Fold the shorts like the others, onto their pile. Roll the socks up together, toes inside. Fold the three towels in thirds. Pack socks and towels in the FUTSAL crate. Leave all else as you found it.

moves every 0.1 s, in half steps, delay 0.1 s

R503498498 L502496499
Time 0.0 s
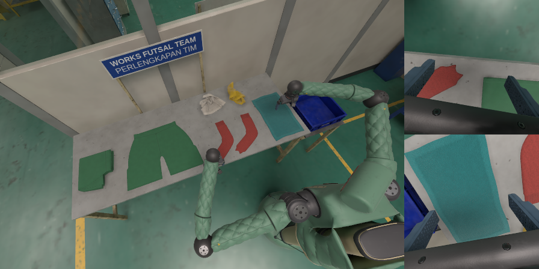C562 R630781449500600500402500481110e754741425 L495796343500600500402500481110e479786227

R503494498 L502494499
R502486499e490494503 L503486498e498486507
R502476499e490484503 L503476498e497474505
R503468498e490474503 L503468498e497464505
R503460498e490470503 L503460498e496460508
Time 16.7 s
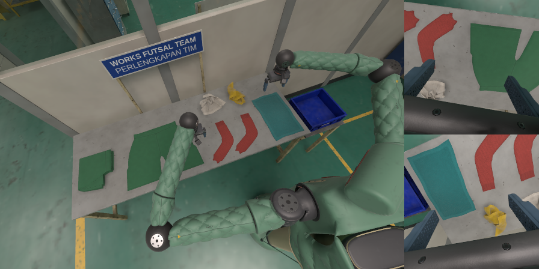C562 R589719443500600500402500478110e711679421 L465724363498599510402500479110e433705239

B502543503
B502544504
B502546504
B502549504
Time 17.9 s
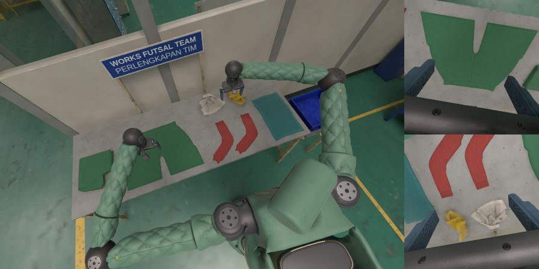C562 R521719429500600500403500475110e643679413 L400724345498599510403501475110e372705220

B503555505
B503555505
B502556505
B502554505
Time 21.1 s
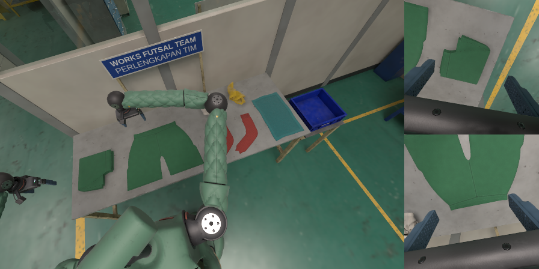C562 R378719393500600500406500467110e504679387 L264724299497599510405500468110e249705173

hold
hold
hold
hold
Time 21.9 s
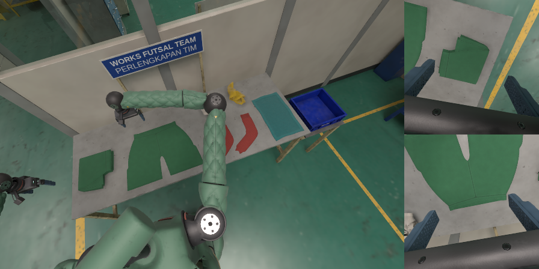C562 R377719392500600500406500467110e503679387 L264724299497599510405500468110e249705173

R496502488495506507500
R489504483492508509500e487508503
R483506475490510510500e484506502
R478506469486512511500e484506502
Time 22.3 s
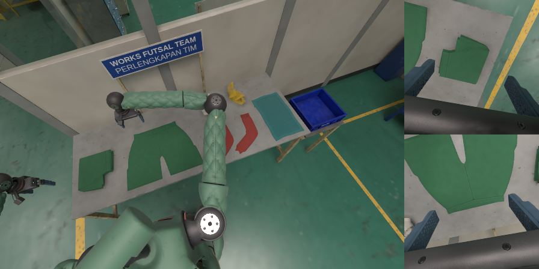C562 R375720390496600496404495471110e504680387 L264724299497599510405500468110e249705173

R473506463483514514500e485514504
R468504459480518516500e488516504
R465506453475522517500e488516504
R462502449473524517500e488516504
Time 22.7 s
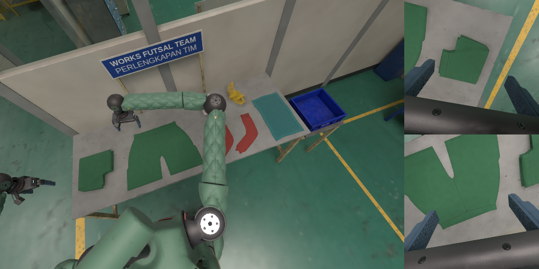C562 R368722382484597484403482485110e503681387 L264724299497599510405500468110e249705173

R459498446468528518500e487522506
R454494439463532517500e487524506
R454490439460534517500e487524506
R450484438454538516500e487526506
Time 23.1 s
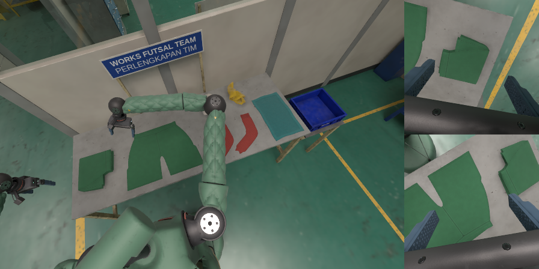C562 R359722371468588466405470511110e503684388 L264724299497599510405500468110e249705173

R450476440448540516500e489528506
R449470443443542512500e487528506
R450464448438544509500e487528506
R450460453434546507500e487532506
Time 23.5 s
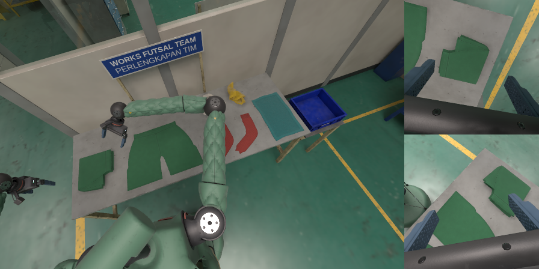C562 R347717358447568449418474550110e503688388 L264724299497599510405500468110e249705173

R451456465431546504500e487534506
R450452473423548500500e487536506
R453452486421548497500e488530504
R456454499415550493500e491532505
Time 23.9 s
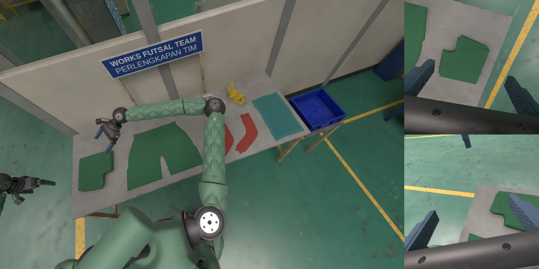C562 R336708352427538443441509580110e502692389 L264724299497599510405500468110e249705173

R460460511414548492500e491536505
R465468523410548490500
R467478536407548490500
R471488547403548488500
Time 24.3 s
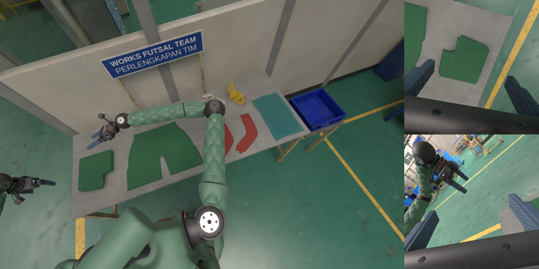C562 R327701356411511457473564572110e503697390 L264724299497599510405500468110e249705174

R472508551401546485500
R469526551395546481500
R462546543391544479500
R458564531393542478500e447534504
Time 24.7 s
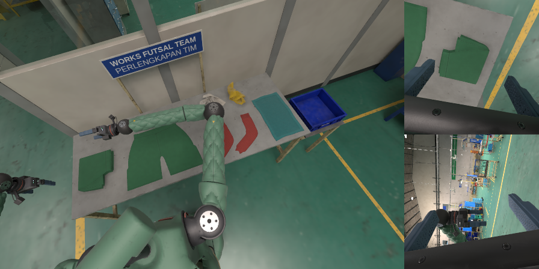C562 R320704367401501486499599512110e499704390 L264724299497599510405500468110e249705173

R459578522396540478500e440528502 Le497496510
R466590515397542477500e436526503
R475602507400542475500e439526500
R483606495405544474500e436522497
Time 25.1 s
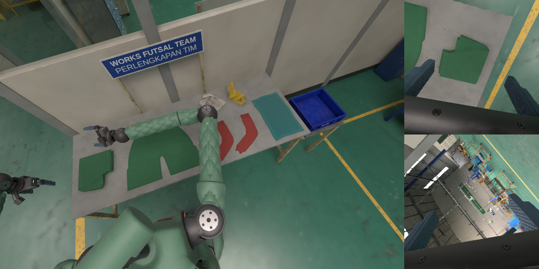C562 R311723371402517511507578438110e488709391 L264724299497599510405500468110e249704173

R494612487412546473500e438518496
R504610479419548472500e439516495
R512616467422548470500e438520493
R520606461429548469500e443520492
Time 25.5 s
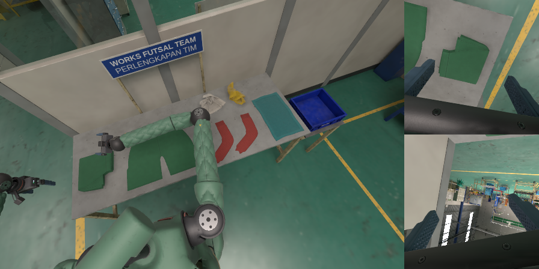C562 R310747368414546522488525404110e477714390 L264724299497599510405500468110e249705173

R528602455435548467500e448518493
R533596448441548468500e447516491
R540586445448546467500e448516490
R545576441455544467500e450522489
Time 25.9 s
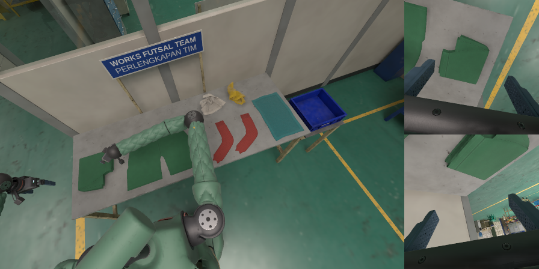C562 R315769358436574520455486412110e468717388 L264724299497599510405500468110e249705174

R546566443463542466500e453522489
R547560440465540466500e452522487
R548548444471536467500e461516490
R548542444475534469500e460518488
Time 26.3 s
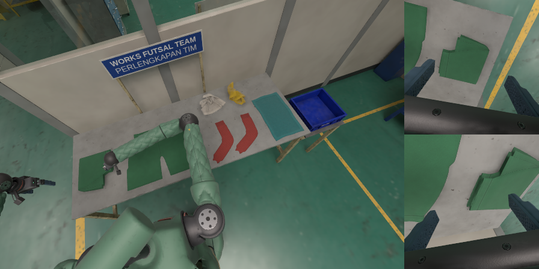C562 R325784346462592513427479435110e461721387 L264724299497599510405500468110e249705174

R544532449480530472500e463516489
R542528453483526473500e466516489
R537520460487522474500
R534514465490520478500
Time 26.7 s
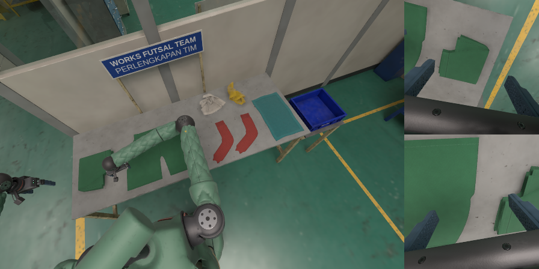C562 R333791336484599505412488455110e456723385 L264724299497599510405500468110e248705174

R530510471491516482500
R524506476493512485500
R519504482497510490500 L504496499
R514502486499508493500
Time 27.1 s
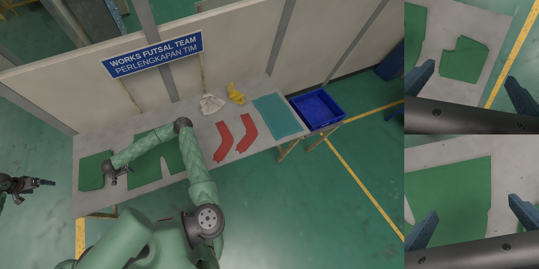C562 R339794330497600501406498465110e454725384 L264724299497599510405500468110e248705174

R509500493499504496500
hold
hold
hold
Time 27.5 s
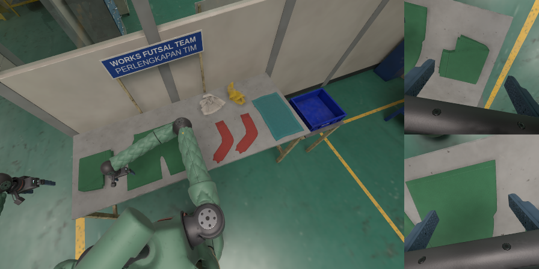C562 R340794329500600500405500468110e453725384 L264724299497599510405500468110e248705174

hold
R504494499
R506494498
hold
R503496498
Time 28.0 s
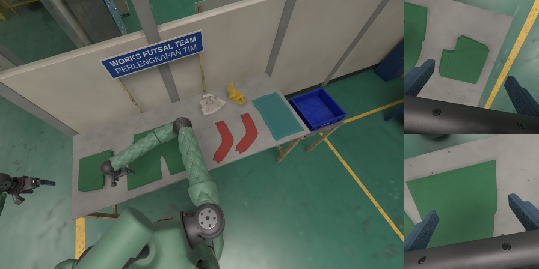C562 R340794329500600500405500468110e453725384 L264724299497599510405500468110e248705174

hold
R502496499500500500460 L504496499500500500460
R500500497500500500460 L505504509500500500460
R499506496500500500460 L506516526500500500460
R498514494500500500460 L509534549500500500463
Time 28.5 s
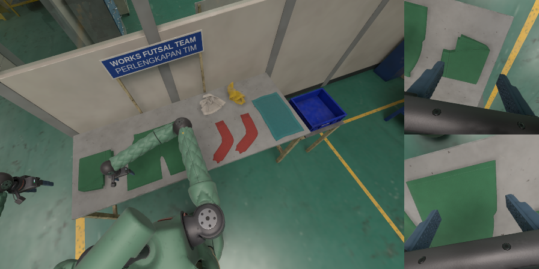C562 R340794329500600500405500468080e453725384 L264725301497599510405500467064e248705176

R495520494500500500465 L513548571
R494522492 L517556582497500500500
R495522491 L518558583
R495522491 L521558583
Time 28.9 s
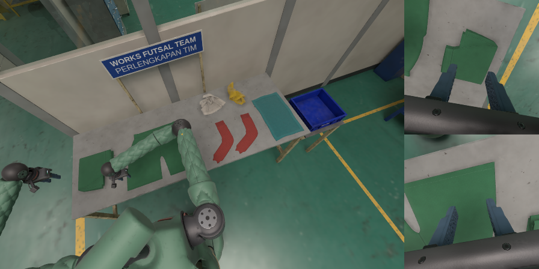C562 R338799328500600500405500468045e451729383 L266738318498600508405501467046e244711193

R495520491e481510492 L521554581
R497520490e480514491 L524554578500500500500
R495520491e484518492 L525556580e499532595
R495520494 L527556581498500501500e499530595
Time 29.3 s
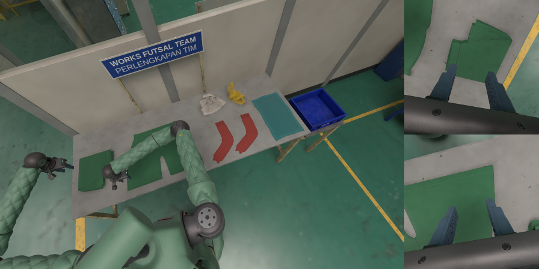C562 R337805326500600500405500468045e448731382 L271750336498600507406501467046e242717211

R495520494 L528554583
R497520493 L531554580500500500500
R495518491 L532556579499500498500
R495516491 L534556578
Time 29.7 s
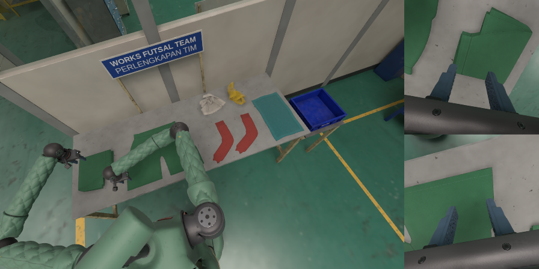C562 R335809325500600500405500468045e447734380 L276763353498600506405500467046e243724229

R497516493 L534556578
R498516494 L537554578498502501500
R498514494 L537552575
R498514494 L542552579
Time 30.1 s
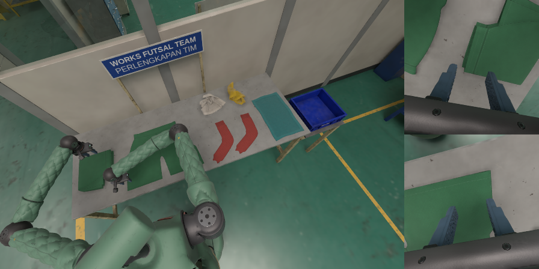C562 R334813324500600500405500468045e445736379 L283775370498600504405500468046e248732247

R498512494 L545550579500498500500e534532593
R498510494 L550544578e538528595
R498508494 L551540577500500500500e541528593
R498506494 L556540576
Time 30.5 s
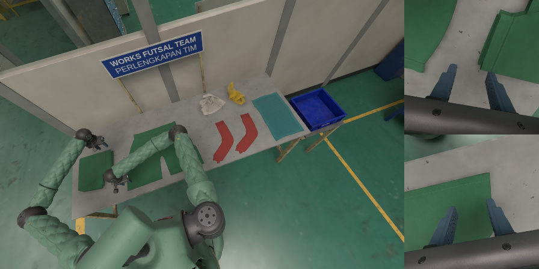C562 R333816323500600500405500468045e444738378 L293786387499600503405500468046e255737265

R498506494 L558538576500500500500
R498506494 L560538578
R498506494 L558540576498500501500
R498506494 L559540573
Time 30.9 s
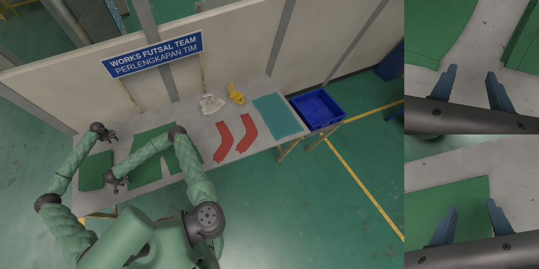C562 R332818322500600500405500468045e443739378 L305795404499600502405500468046e265743283

R499508496 L560544572499500498500e566524586
R499510496 L557548572e568522582
R499512496 L555552569500500500500
R501516494 L549560561
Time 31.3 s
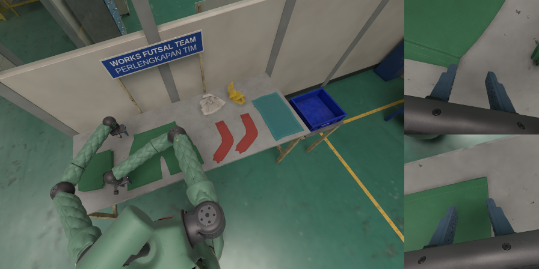C562 R331821322500600500405500468045e441741377 L317806419500600501405500468046e277747298

R500520497e495516494 L545572556500500500500
R502530499e495516494 L533582545500500500500
R502542499 L523590532500500500500
R500546497 L512584518
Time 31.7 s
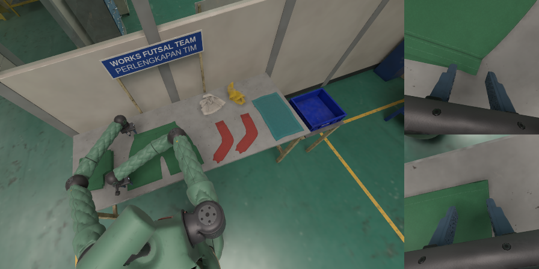C562 R331828321500600500405500468045e441744376 L324824430500600500405500468046e290755308

R502538496 L507566509
R503522498 L502536503
R503508498 L504512499
L502498499
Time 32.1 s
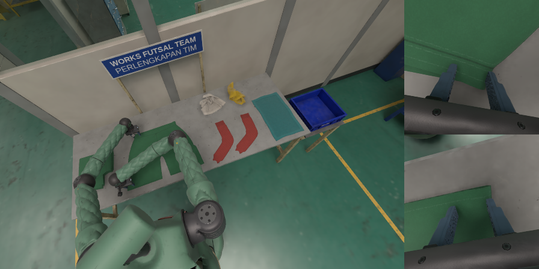C562 R331834321500600500405500468045e441748374 L325834431500600500405500468046e294759309

hold
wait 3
L502496499
hold
hold
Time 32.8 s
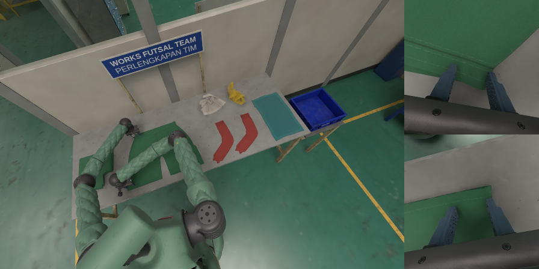C562 R331834321500600500405500468045e441748374 L325834432500600500405500468046e294759309

R502498499 L502498499
R502506499 L502506499
R502516499 L502514499
R502518499 L502518499
R502514499 L502514499
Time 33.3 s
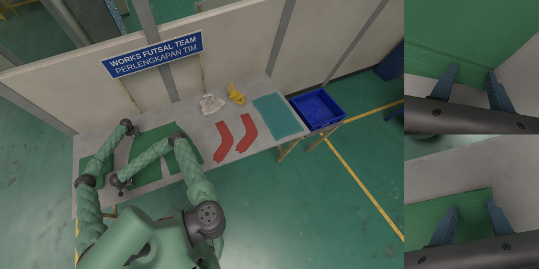C562 R331837321500600500405500468045e441750374 L324837432500600500405500468046e295760309

R504508499 L503510498
R504504499
R502506499
R502504499 L503504498
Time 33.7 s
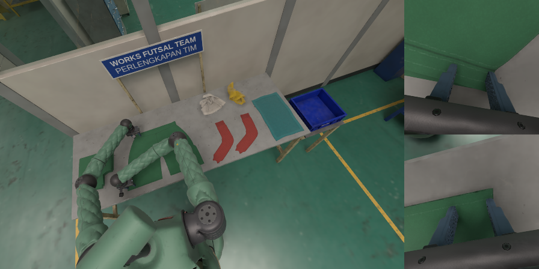C562 R331838321500600500405500468045e440751373 L324838432500600500405500468046e295761309

hold
R503502500
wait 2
R502502499500500500490 L503504498498500501490
R502502499500500500490 L502504496498500501490
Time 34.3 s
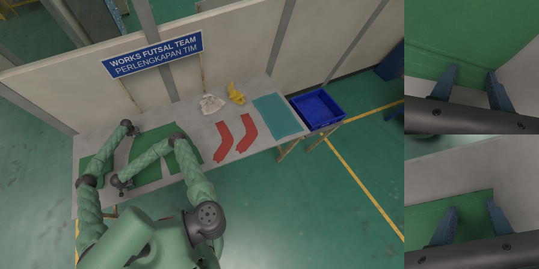C562 R331838321501600500405501468045e440751373 L324838432500600500405500468046e295761310

R503502500500500500490 L502502496500500500490
R503502500498500501490 L502502496500500500490
R503502500500500503490 L502502496500500500490
R503500500501500502490 L503502498500500500497
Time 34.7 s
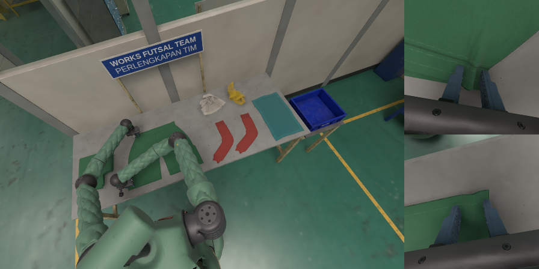C562 R331838321500600500405500468026e441751374 L324838432500600500405500468026e295761309

R503502498500500500497
hold
hold
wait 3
R502500499500500500490 L502504499498500501490
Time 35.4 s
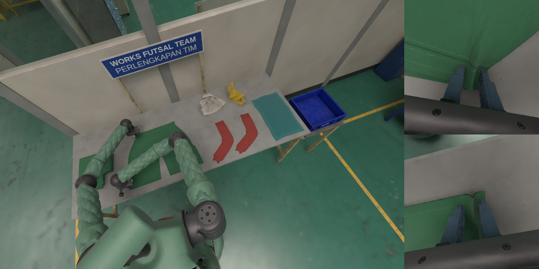C562 R331838321500600500405500467023e441751373 L324838432500600500405500468024e295761309

R503500498500500500490 L502502499498500501490
R503502498500500500490 L503502498500500500490
R502502499498500501493 L502504496501500502493
R502502499498500501493 L502504496501500502493
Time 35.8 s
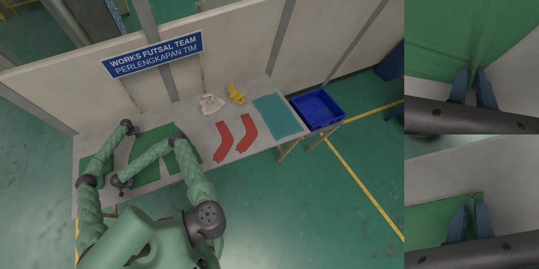C562 R331838321500600500406500467006e441751373 L324838432500600500405500468014e295761309

L503502498500500500493
hold
L502504499
hold
hold
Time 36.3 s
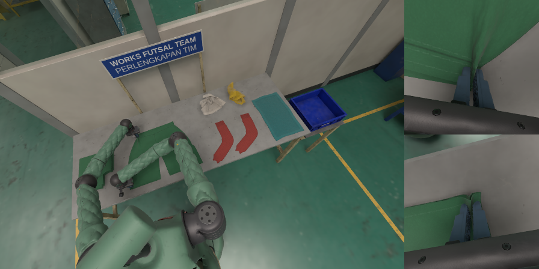C562 R331838321500600500406500467006e441751373 L324838432500600500405500468007e295761309

L503502498
hold
hold
hold
hold
hold
hold
hold
hold
hold
hold
hold
hold
hold
hold
hold
L502504499
hold
L503502498
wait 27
R504488499 L503496498500500503500
R504472499500502503500 L503486498
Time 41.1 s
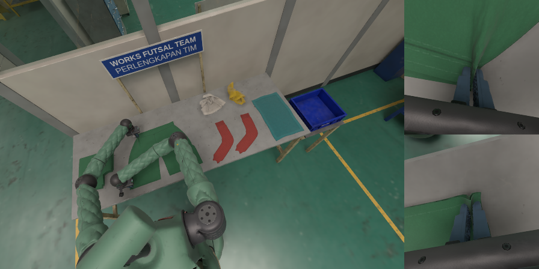C562 R331838321500600500406500467006e441751374 L324838431500600500405500468007e295761309

R507450499499502506500 L504474499501500504500
R513434500499500508500 L508462501501500507500
R517428502497500510500e529470520 L510456500501498507500
R518428503496500508500 L511456501501498507500
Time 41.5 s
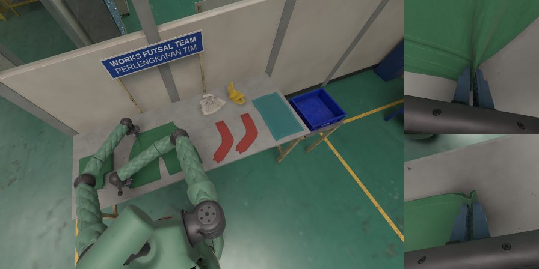C562 R333826322495600499405495468006e446745377 L325832432496600500406496467007e294758310

R519428505498500507500 L512460503501500507500
R523434507498500507500 L514464504501500507500
R529436508498500507500 L517464505501498507500
R534436511496500508500e546474519 L519462505501498507500
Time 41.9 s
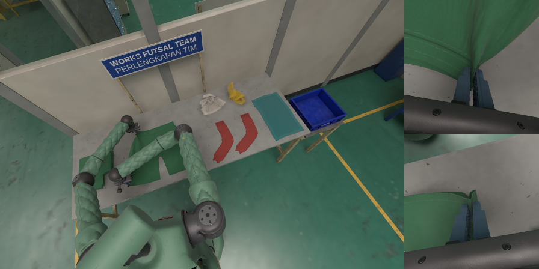C562 R337812324489599497406489468006e454739382 L328824433490600501406491467007e294755312

R537438511496500508500 L522464505501500507500
R539440510498500507500 L522466505501500507500
R543442512497500505500 L525468506501500507500
R546446512497500505500 L525468506501498507500e527484527
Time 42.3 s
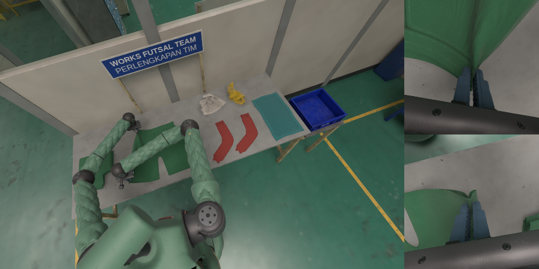C562 R345799326484599495407484468006e465733386 L332818434485599501407487466007e296752315

R548448515498500507500 L525470508501498507500
R551450516498500507500 L527470509501500507500
R552454517496500508500 L529474508501500507500
R555458518496500508500e576486508 L530474509501500507500
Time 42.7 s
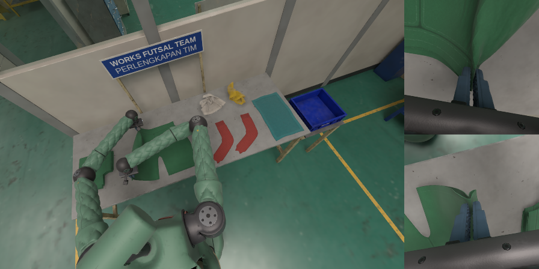C562 R355789330479597493408478469006e479730388 L337812436480598501408482466007e299748318

R558462518498500507500 L530476509501498507500
R558462518498500507500 L532476511
R558466518498500507500 L533480509502500506500
R559470519498500507500 L533482509501500507500
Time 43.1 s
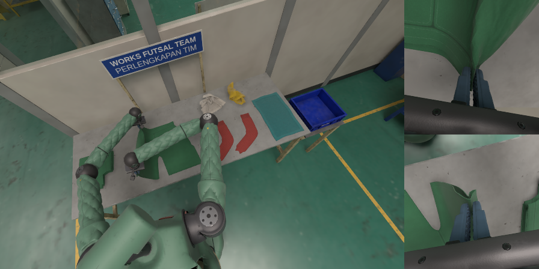C562 R367782334474596492409472469006e496726389 L344808439476597502409478465007e303746322

R562472520497500505500 L533484509501500507500
R563476521497500505500 L534484511501500507500
R562482520498500507500e590498487 L533486509501500507500e544492529
R565484520498500507500e593498485 L534486511502498506500e545488531
